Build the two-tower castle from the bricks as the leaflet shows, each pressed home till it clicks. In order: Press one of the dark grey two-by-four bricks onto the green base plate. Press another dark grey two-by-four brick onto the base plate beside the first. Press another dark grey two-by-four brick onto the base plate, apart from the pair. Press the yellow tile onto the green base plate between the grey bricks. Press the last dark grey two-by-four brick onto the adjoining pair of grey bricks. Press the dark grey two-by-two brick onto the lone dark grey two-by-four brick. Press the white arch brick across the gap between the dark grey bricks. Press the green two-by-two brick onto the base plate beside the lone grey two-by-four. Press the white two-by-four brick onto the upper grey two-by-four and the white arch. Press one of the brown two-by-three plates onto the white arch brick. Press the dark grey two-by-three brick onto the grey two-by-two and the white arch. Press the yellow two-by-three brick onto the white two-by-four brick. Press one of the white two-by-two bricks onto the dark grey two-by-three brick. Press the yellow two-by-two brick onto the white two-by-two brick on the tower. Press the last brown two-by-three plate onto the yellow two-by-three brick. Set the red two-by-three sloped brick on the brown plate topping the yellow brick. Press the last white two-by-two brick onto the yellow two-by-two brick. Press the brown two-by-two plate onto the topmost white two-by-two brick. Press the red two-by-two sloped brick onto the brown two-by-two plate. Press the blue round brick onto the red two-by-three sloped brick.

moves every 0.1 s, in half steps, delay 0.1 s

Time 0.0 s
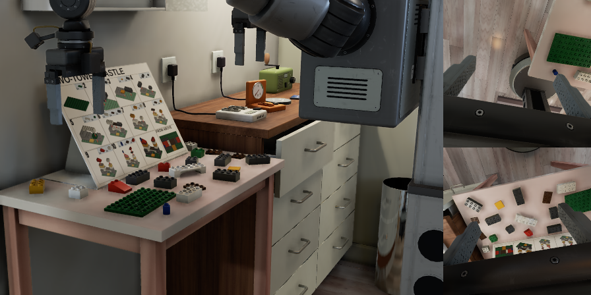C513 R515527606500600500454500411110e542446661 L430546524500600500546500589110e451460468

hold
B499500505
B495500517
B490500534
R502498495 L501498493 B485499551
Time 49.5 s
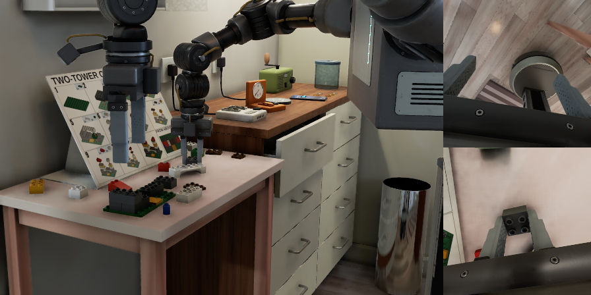C513 R479602648500600500599500487031e526502671 L463546461500600500508500600110e503460418

R495460485500502500500
R487454453500506500500
R478462420500508500500
R470474395500510500500
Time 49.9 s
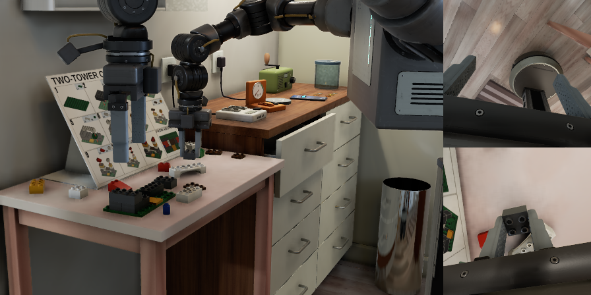C513 R475593636500600500598500483031e522498668 L463546461500600500508500600110e503460418

R466484386500514500500e434492436
R466490381500516500500
R465490379500516500500
R468492380500514500500e436490411
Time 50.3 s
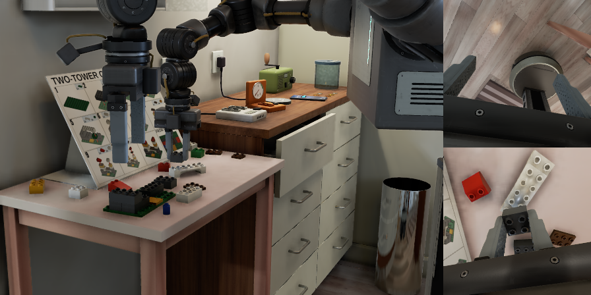C513 R468591611500600500596500472031e508498653 L463546461500600500508500600110e503460418

R468492385498514501500e444482409
R469492393498514501500
R474496404500512500500
R478500422500508500500
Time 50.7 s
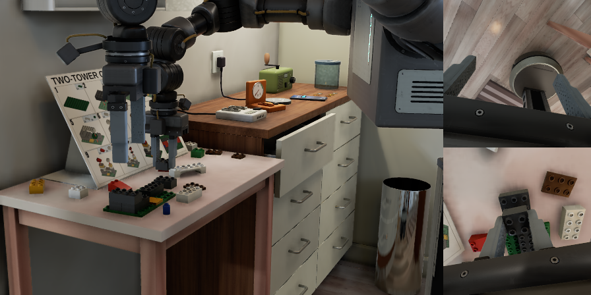C513 R462590591500600500593500463031e498496634 L463546461500600500508500600110e503459418

R482504438500506500500
R489510459
R492516475498502501500
R498516490
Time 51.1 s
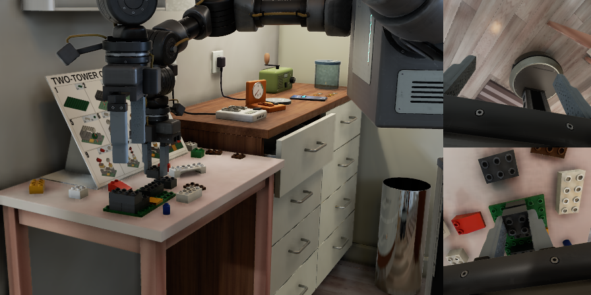C513 R460592581500600500592500461031e494499625 L463546461500600500508500600110e503459418

R499512498
hold
R500502500
hold
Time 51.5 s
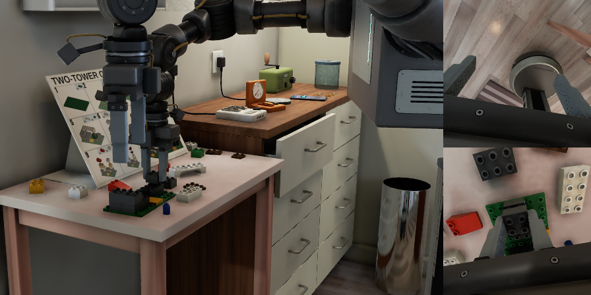C513 R460594581500600499592500461031e494500625 L463546461500600500508500600110e503459418

hold
R499506503
R497514504502500499500
R498516501
R502516499
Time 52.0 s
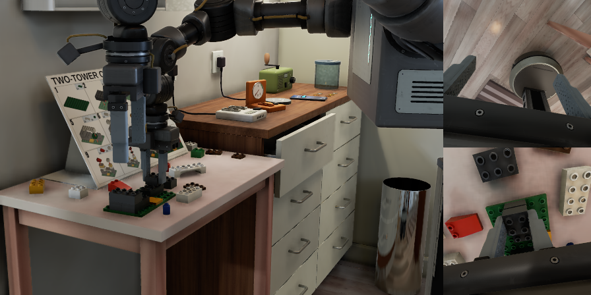C513 R459595581500600500592500460031e494501624 L463546461500600500508500600110e503459418

R502520499
R502522499
R502520499
R502520499500500500500
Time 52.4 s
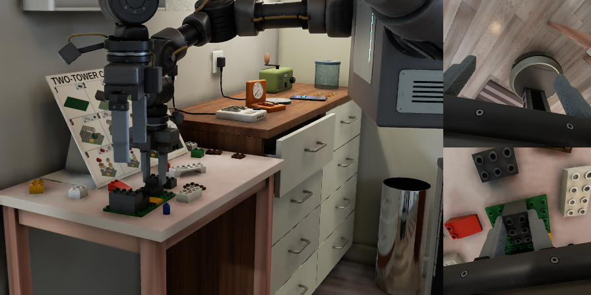C513 R459596581500600500592500460031e494502624 L463546461500600500508500600110e503459418

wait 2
R502510499
R502502499500500500510
hold
R500500500
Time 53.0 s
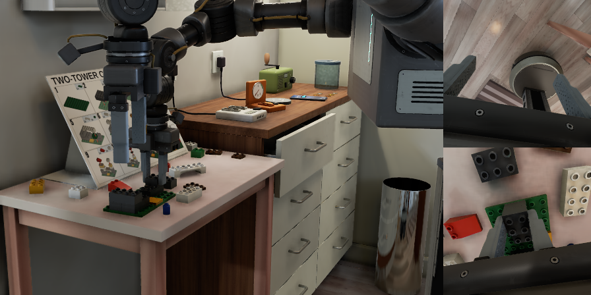C513 R459596581500600500592500460041e494502624 L463547461500600500508500600110e503459418

hold
R500494500
R501480502
R503462507500504500500e503466512
